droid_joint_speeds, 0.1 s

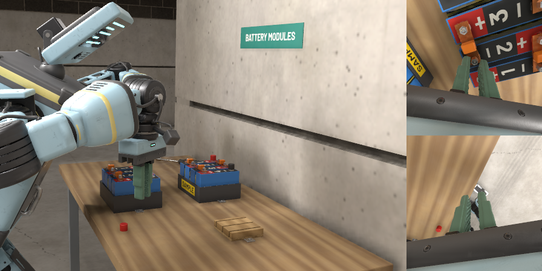R joints 119 82 -74 126 102 -105 81, 368 -386 198, -1 0 -100, -57 -82 0, 13. L joints 142 50 -112 133 -80 77 155, 370 197 134, 0 -1 -100, -97 23 0, 14. Torso joints 401. Base. Camera 366 -1360 495, 13 98 -17, 99 -13 3

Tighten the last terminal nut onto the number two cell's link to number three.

[0.00, 0.00, 0.00, -0.01, 0.00, 0.00, -0.01, 0.88, -0.14, -0.09, -0.07, -0.05, -0.13, -0.04, 0.15, 0.87, 0.000, 0.000, 0.000, 0.00]
